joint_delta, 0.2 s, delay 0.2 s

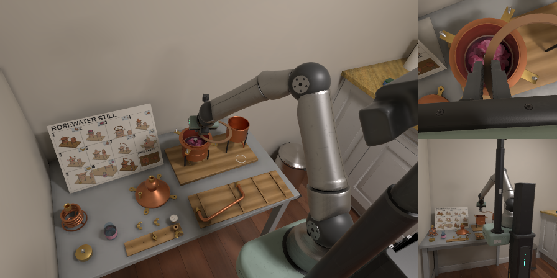R joints 5 35 27 107 -74 29 -88, 634 122 250, 52 -9 -85, -23 -97 -4, 10. Torso joints 576. Base. Camera -132 495 1038, 62 -35 -70, -41 -91 9

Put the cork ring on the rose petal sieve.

R460575502427437457470490 B500500500
